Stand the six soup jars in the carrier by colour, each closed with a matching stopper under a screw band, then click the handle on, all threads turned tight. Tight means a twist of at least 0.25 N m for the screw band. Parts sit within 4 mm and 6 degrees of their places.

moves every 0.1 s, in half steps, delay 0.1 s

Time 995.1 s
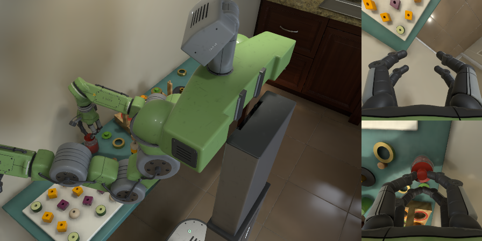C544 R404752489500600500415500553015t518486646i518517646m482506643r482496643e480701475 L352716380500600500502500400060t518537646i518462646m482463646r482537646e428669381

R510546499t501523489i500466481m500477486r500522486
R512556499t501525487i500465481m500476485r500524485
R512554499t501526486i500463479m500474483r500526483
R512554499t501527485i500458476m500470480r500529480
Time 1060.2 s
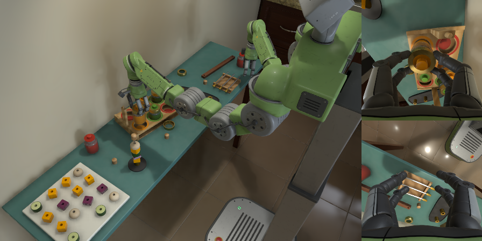C544 R597744605500600499487499401060t518462647i518538647m482538647r482462646e616700532 L455742519500600500440500580042t520529645i518471645m482475644r482525645e513687468

hold
L502498498
hold
hold
hold
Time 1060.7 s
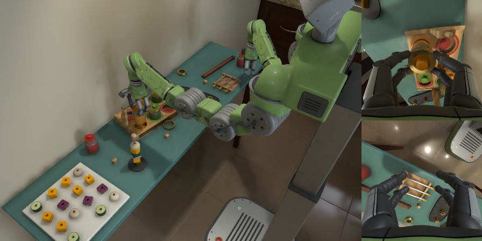C544 R597745605500600499487499401060t518462647i518538647m482538647r482462646e616700532 L455742519500600500440500580042t520529645i518471645m482475644r482525645e513688468

L504508500
L506520501
L506534501
L504540500
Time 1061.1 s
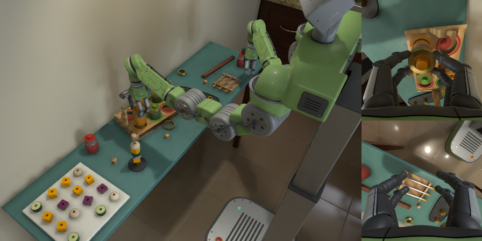C544 R597744605500600499487499401060t518462647i518538647m482538647r482462646e616700532 L455745520500600500440500580042t520529645i518471645m482475644r482525645e513689468

L502544498
L502542496
L502530496
L502518496
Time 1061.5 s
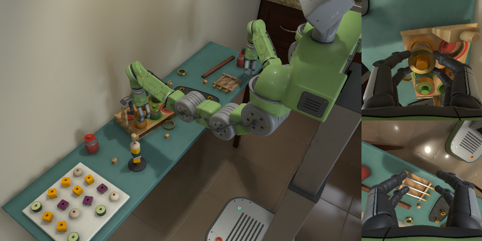C544 R597745605500600499487499401060t518462647i518538647m482538647r482462646e616700532 L455755520500600500440500580042t520529645i518471645m482475644r482525645e513692468

hold
hold
hold
hold
L500498496
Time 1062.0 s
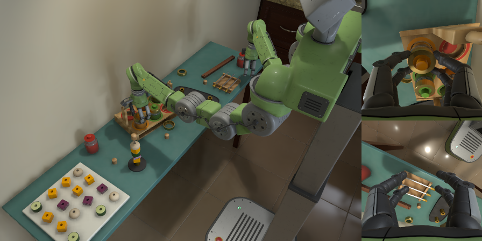C544 R597745605500600499487499401060t518462647i518538647m482538647r482462646e616700532 L455756520499600500440499580042t520529645i518471645m482475644r482525645e513693468

hold
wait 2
L502500498t499470488i500544479m500539481r500460480
L502502498t499486496i500522494m500519494r500480494
L504504498t500501500i500500501m500500501r500500501
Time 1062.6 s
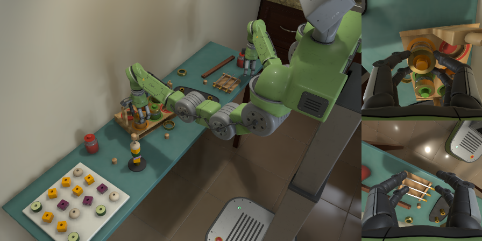C544 R597745605500600499487499401060t518462647i518538647m482538647r482462646e616700532 L455756520500600500440500580042t520529645i518471645m482475644r482525645e513693468

Li500499500m500499500r500501500
Lt500502500i500499500m500499500
Lt500501500i500499500m500499500r500501499
Lt500503500i500497500m500497500r500503500
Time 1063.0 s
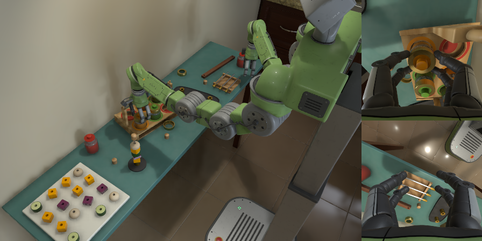C544 R597745605500600499487499401060t518462647i518538647m482538647r482462646e616700532 L456756520500600500440500580047t520531645i518468646m482473645r482528645e513693468

Lt499511501i500490500m500487501r500514501
Lt498514501i500487500m500482501r500518501
Lt498509501i500491501m500485501r500515501
Lt499503500m500493500r500506500
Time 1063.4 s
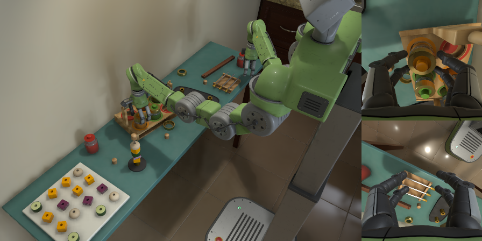C544 R597745605500600499487499401060t518462647i518538647m482538647r482462646e616700532 L455757520500600500440500580064t520541646i518461646m482463646r482538646e513693468

Lt500499500m500499500
Lr500498500
hold
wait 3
L504476496500498500500
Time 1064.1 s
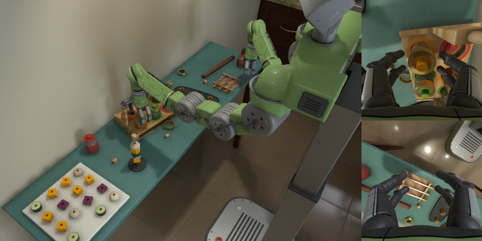C544 R597745605500600499487499401060t518462647i518538647m482538647r482462646e616700532 L455756520500600500440500580071t519543646i518456647m482456646r482544646e513693468

L507448495500494500500
L530426494500468500500
L564424492500432500500
L589444489507406495500
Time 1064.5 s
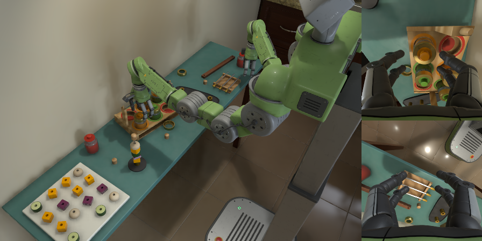C544 R597745605500600499487499401060t518462647i518538647m482538647r482462646e616700532 L459746520499600500429499570071t519543646i518456647m482456646r482543646e515692468

L599474488519392490500
L603506486527390489500
L601526486532390494500
L601548486532392500500
